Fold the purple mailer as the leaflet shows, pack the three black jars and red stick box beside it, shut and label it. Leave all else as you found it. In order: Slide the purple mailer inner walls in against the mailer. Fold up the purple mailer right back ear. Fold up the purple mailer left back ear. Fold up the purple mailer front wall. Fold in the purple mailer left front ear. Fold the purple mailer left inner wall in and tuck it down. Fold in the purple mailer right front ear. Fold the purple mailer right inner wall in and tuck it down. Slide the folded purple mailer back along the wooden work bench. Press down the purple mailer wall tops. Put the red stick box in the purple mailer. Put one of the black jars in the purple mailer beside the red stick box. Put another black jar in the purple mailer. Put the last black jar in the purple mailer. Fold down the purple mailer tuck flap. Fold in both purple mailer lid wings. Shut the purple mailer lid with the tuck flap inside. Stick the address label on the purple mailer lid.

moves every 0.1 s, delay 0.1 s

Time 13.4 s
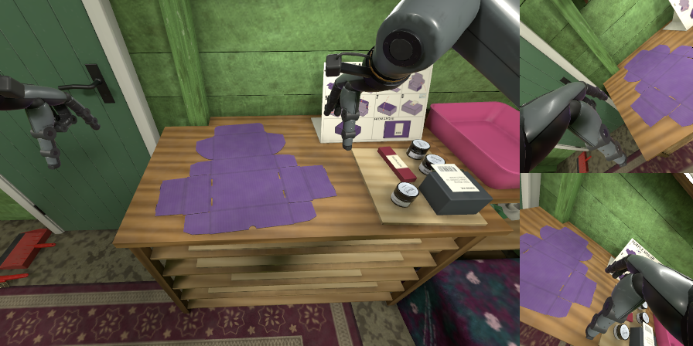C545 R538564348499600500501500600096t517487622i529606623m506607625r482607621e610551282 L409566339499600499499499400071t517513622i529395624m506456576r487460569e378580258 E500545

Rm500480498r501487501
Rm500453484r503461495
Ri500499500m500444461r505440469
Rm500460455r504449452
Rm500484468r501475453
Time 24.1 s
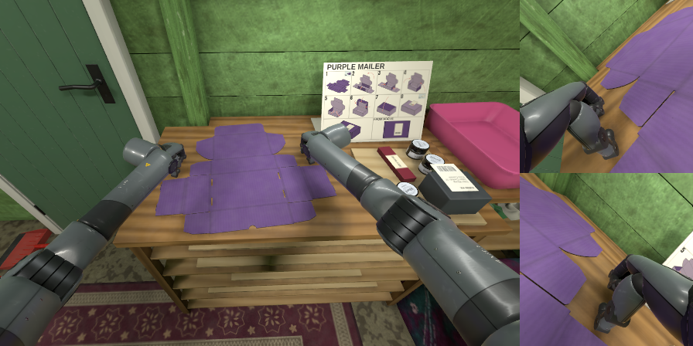C545 R542644419496598517480482596009t517516608i524540566m506544575r487540567e563584302 L427643404503598517486517403009t517483607i525458564m506456575r487460567e409597285 E500545

R501504496 L500505497
R502503492 L500504493
R502503488 L501503491
R503502484 L501502489
R503503478 L501502486
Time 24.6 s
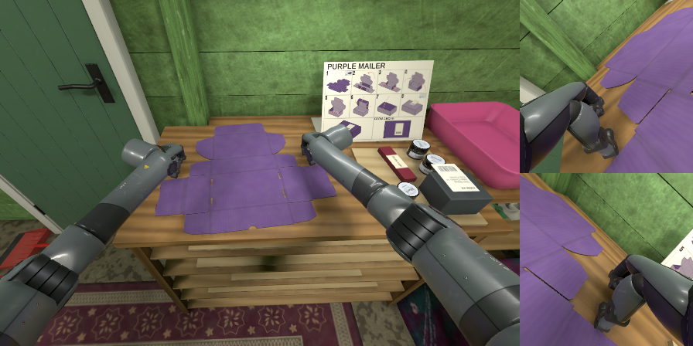C545 R542643417496598517480483596009t517517608i525542564m506544575r487540567e568587298 L427643402503599517486517403008t517482607i525458564m506456575r487460567e407598282 E500545

R504503473 L501503482
R505504469 L503503479
R505504469 L503503477
R504504469 L502504476
R503504470 L502504476
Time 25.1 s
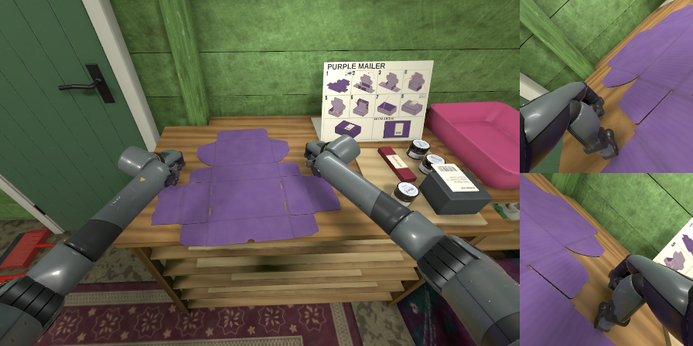C545 R544643402496598518480482596009t517517608i525542564m506544575r487540567e581596287 L429643392502598517486518403009t517483607i525458564m506456575r487460567e403601274 E500545

R503504470 L502504476
R504504469 L502504476
R503504469 L501504476
R503504470 L502504476
R503504470499499499500 L502504476
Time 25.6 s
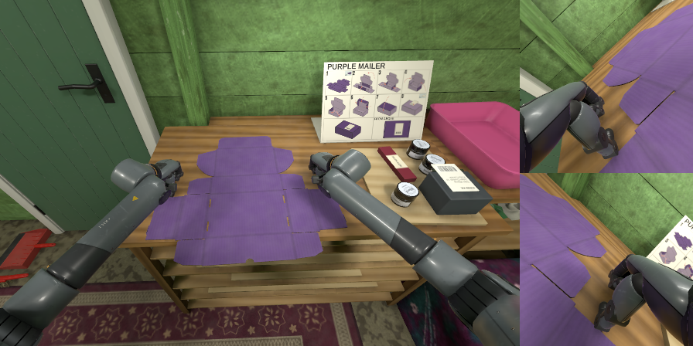C545 R545643388496598518480482596009t517517608i525542564m506544575r487540567e590601274 L430643381502598517486518403009t517482607i525458564m506456575r487460567e399605263 E500545

R504504470 L501504477
R503504475 L501504481
R502504481 L501504486
R501504489 L500504493
hold
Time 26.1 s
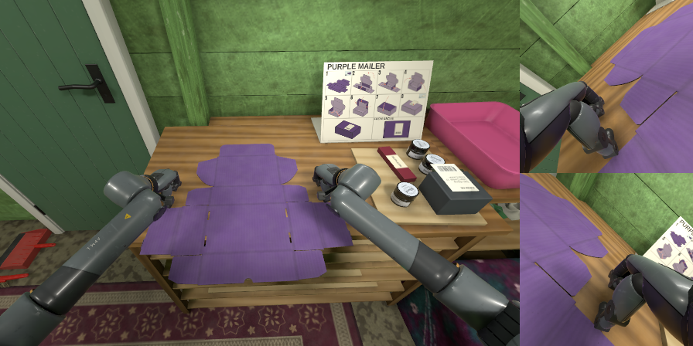C545 R547643374497598517479483596009t517517608i525542564m506544575r487540567e596603263 L431643370503598517486518403008t517482607i525458564m506456575r487460567e396606254 E500545

hold
hold
R500483500 L499483499
R500465500499501500500 L499465499499500500500
R500469500 L500469500
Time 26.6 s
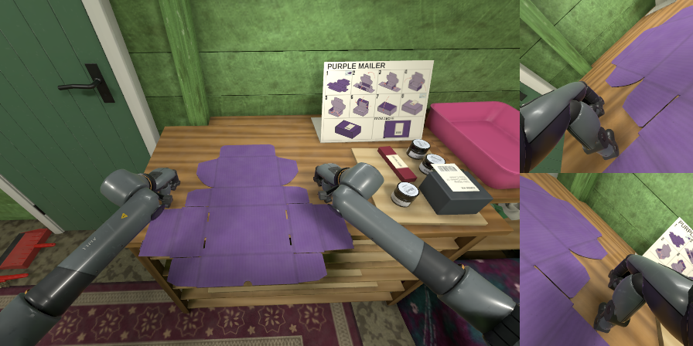C545 R547638372497599516479483596010t517516608i525542564m506544575r487540567e597602262 L430638369502599517486517403010t517484607i525458564m506456575r487460567e395605253 E500545

R500489499
L500499500
hold
hold
hold
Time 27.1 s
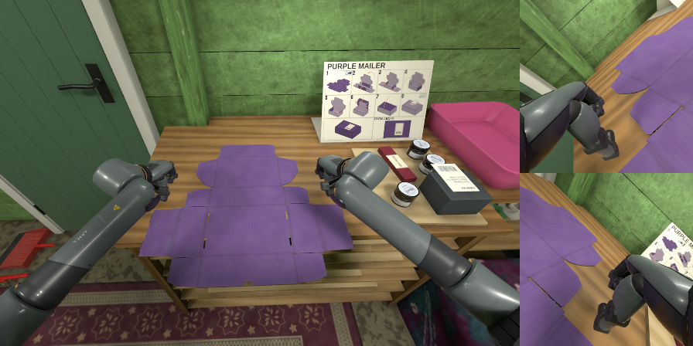C545 R547633372497599516480484597011t517515608i525542564m506544575r487540567e599600264 L430633369503599516486516402010t517484608i525458564m506456575r487460567e393603255 E500545

R501500499 L501500500 B496500501
B486500501
B477500500
B476500500
B487500500
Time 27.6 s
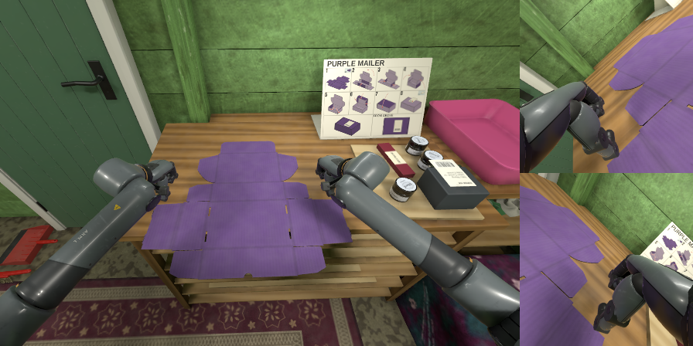C545 R547633372497599516480484597011t517515608i525542564m506544575r487540567e599600265 L431633369503599516485516402010t517484608i525458564m506456575r487460567e393603256 E500545

hold
hold
hold
hold
hold
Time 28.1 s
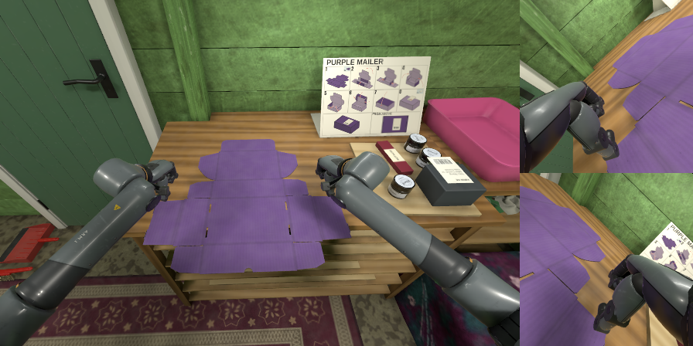C545 R547633372497599516480484597011t517515608i525542564m506544575r487540567e599600263 L431633369503599516486516402010t517484608i525458564m506456575r487460567e393603254 E500545

hold
hold
R499491502500495501500 L504484498500503500500
R497481501501490501500 L511469492501507501500
R496484502502484502500 L524476483502516502500
